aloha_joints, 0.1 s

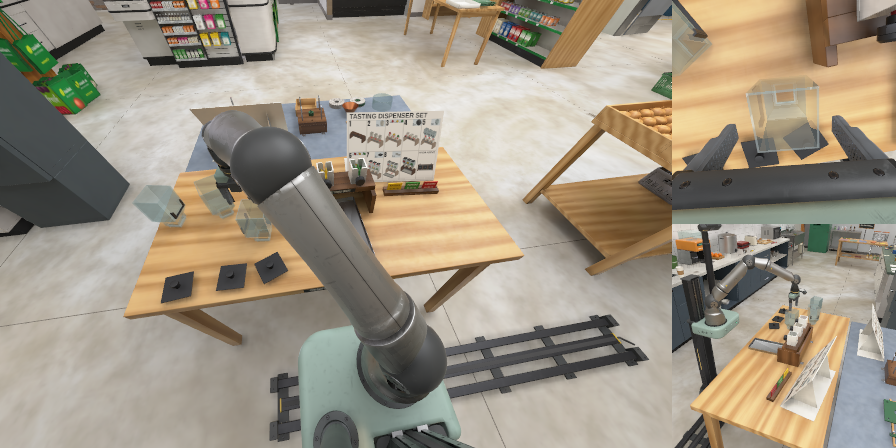R joints -43 40 -16 77 11 64 33, 547 339 207, 0 0 -100, -12 -99 0, 108. Torso joints 588. Base. Camera 6 138 741, 59 -10 -80, -16 -99 0
[-0.759, 0.707, -0.274, 1.340, 0.197, 1.124, 0.583, 0.98, 0.588, 0.000, 0.000, 0.000]

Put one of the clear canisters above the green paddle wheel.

[-0.763, 0.709, -0.270, 1.370, 0.198, 1.091, 0.580, 0.98, 0.588, 0.000, 0.000, 0.000]
